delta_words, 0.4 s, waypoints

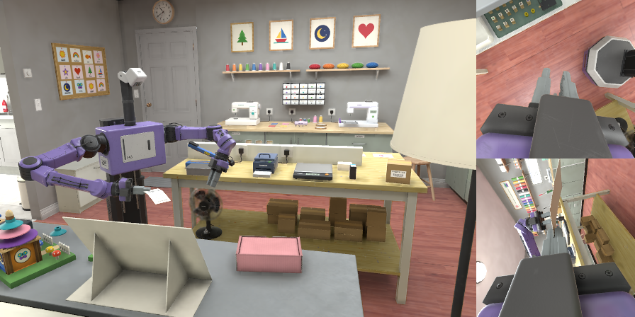R -425 519 1489, 99 8 8, -8 100 0, 0. L -141 526 1587, -37 88 -29, -62 0 79, 20. Base. Camera 1465, -1 25 97, 100 2 0

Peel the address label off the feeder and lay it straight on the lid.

R right 0 close 1 L right 0 B500500631
